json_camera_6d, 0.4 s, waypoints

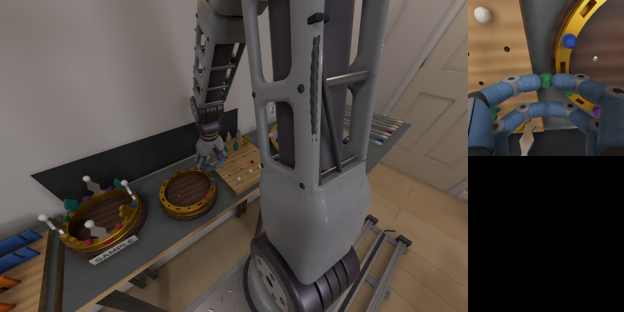R -89 39 621, -5 69 72, -84 36 -41, 10, tips 18 -12 130, 18 14 131, -18 6 130, -18 -5 131. Camera 487, 0 -76 -65
{"arm": {"position": [-0.089, 0.039, 0.621], "rotation": [0.540, 0.624, -0.565, -0.840, 0.359, -0.407], "gripper": 0.010, "thumb": [0.018, -0.012, 0.130], "index": [0.018, 0.014, 0.131], "middle": [-0.018, 0.006, 0.130], "ring": [-0.018, -0.005, 0.131]}}

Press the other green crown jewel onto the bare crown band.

{"arm": {"position": [-0.221, 0.074, 0.567], "rotation": [0.452, 0.657, -0.604, -0.891, 0.292, -0.349], "gripper": 0.000, "thumb": [0.018, -0.006, 0.127], "index": [0.018, 0.004, 0.125], "middle": [-0.018, -0.004, 0.124], "ring": [-0.018, 0.005, 0.124]}}
